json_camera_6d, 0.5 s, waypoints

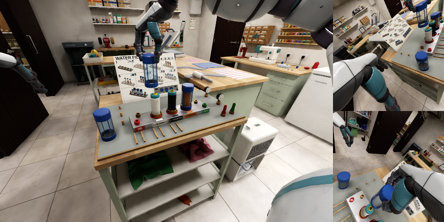R -66 -215 506, 0 85 53, -78 -33 53, 51, tips 22 22 153, 34 94 155, 9 94 154. L -445 -39 378, 1 85 53, -14 53 -84, 119, tips 21 14 152, 30 -130 154, 6 -130 154. Camera 390, 0 -85 -52
{"right": {"position": [-0.066, -0.215, 0.506], "rotation": [-0.629, 0.413, -0.659, -0.778, -0.333, 0.533], "gripper": 0.051, "thumb": [0.022, 0.022, 0.153], "index": [0.034, 0.094, 0.155], "middle": [0.009, 0.094, 0.154]}, "left": {"position": [-0.445, -0.039, 0.378], "rotation": [0.990, 0.066, -0.122, -0.138, 0.526, -0.839], "gripper": 0.119, "thumb": [0.021, 0.014, 0.152], "index": [0.030, -0.130, 0.154], "middle": [0.006, -0.130, 0.154]}}

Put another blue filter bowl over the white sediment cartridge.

{"right": {"position": [-0.047, -0.190, 0.497], "rotation": [-0.608, 0.416, -0.676, -0.794, -0.314, 0.521], "gripper": 0.036, "thumb": [0.023, 0.047, 0.148], "index": [0.033, 0.080, 0.153], "middle": [0.008, 0.082, 0.151]}, "left": {"position": [-0.445, -0.039, 0.379], "rotation": [0.990, 0.066, -0.121, -0.138, 0.525, -0.840], "gripper": 0.119, "thumb": [0.021, 0.013, 0.152], "index": [0.030, -0.130, 0.154], "middle": [0.006, -0.130, 0.154]}}
